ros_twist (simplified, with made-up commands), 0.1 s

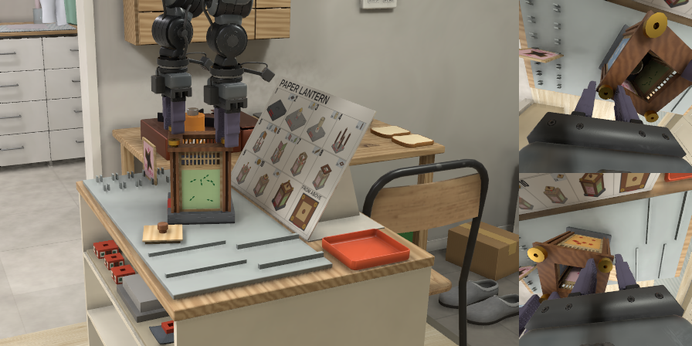R 412 -31 957, 0 0 -100, 3 -100 0, 35. L 345 109 957, 0 0 -100, 4 -100 0, 35. Base. Camera -182 -1397 1362, 42 85 -31, 90 -44 2

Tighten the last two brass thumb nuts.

right_twist: {linear: {x: 0.003, y: -0.004, z: -0.001}, angular: {x: 0.00, y: 0.00, z: 2.21}}
right_gripper: {position: 0.035}
left_twist: {linear: {x: 0.001, y: 0.005, z: 0.004}, angular: {x: -0.01, y: 0.01, z: 2.21}}
left_gripper: {position: 0.035}
cmd_vel: {linear: {x: 0.000, y: 0.000}, angular: {z: 0.00}}
